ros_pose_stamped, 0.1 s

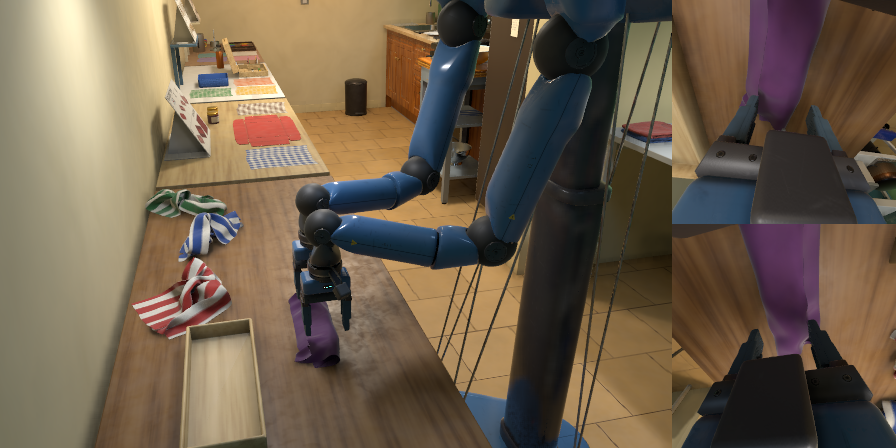R 475 -33 856, 1 0 -100, 100 -1 1, 66. L 477 108 856, 0 0 -100, -100 0 0, 70. Base. Camera 647 1065 1540, -18 -89 -42, -98 21 -2
right_pose: {position: {x: 0.4754, y: -0.0326, z: 0.8564}, orientation: {x: 0.710, y: 0.704, z: 0.003, w: 0.002}}
right_gripper: {position: 0.0660}
left_pose: {position: {x: 0.4774, y: 0.1079, z: 0.8558}, orientation: {x: 0.707, y: -0.708, z: 0.000, w: 0.000}}
left_gripper: {position: 0.0701}
base: {forward: 0.0000, left: 0.0000, turn_left: 0.000}

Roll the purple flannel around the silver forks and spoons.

right_pose: {position: {x: 0.4748, y: -0.0285, z: 0.8441}, orientation: {x: 0.711, y: 0.704, z: 0.003, w: 0.002}}
left_pose: {position: {x: 0.4783, y: 0.1039, z: 0.8435}, orientation: {x: 0.706, y: -0.708, z: 0.001, w: 0.000}}
base: {forward: -0.0001, left: 0.0000, turn_left: 0.000}
